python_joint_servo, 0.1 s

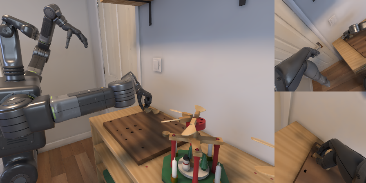R joints 99 8 -94 68 62 -71 66, 632 20 63, 0 0 -100, 100 1 0, 8, tips 15 34 124, 23 58 125, 6 56 125, -10 40 62, -21 40 56. L joints 152 57 -81 95 105 -115 42, 331 306 452, 0 0 -100, -100 0 0, 96, tips 15 12 123, 21 -106 124, 4 -106 125, -13 -107 122, -28 -104 102. Torso joints 249. Base. Camera 113 -785 437, 49 83 -27, 86 -52 -4
right.servo_j([1.721, 0.141, -1.646, 1.195, 1.078, -1.234, 1.154])
right.gripper.move(0.008)
right.move_thumb(0.015, 0.034, 0.124)
right.move_index(0.023, 0.058, 0.125)
right.move_middle(0.006, 0.056, 0.125)
right.move_ring(-0.010, 0.040, 0.062)
right.move_little(-0.021, 0.040, 0.056)
left.servo_j([2.660, 0.996, -1.411, 1.660, 1.832, -2.009, 0.741])
left.gripper.move(0.096)
left.move_thumb(0.015, 0.012, 0.123)
left.move_index(0.021, -0.106, 0.124)
left.move_middle(0.004, -0.106, 0.125)
left.move_ring(-0.013, -0.107, 0.122)
left.move_little(-0.028, -0.104, 0.102)
torso.move(0.249)
base.move(0.000, 0.000, 0.000)

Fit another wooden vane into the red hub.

right.servo_j([1.791, 0.200, -1.635, 1.255, 1.139, -1.270, 1.131])
right.gripper.move(0.000)
right.move_thumb(0.016, 0.044, 0.121)
right.move_index(0.023, 0.052, 0.123)
right.move_middle(0.006, 0.051, 0.123)
right.move_ring(-0.010, 0.040, 0.059)
right.move_little(-0.020, 0.039, 0.055)
left.servo_j([2.663, 0.992, -1.410, 1.654, 1.833, -2.012, 0.740])
torso.move(0.248)
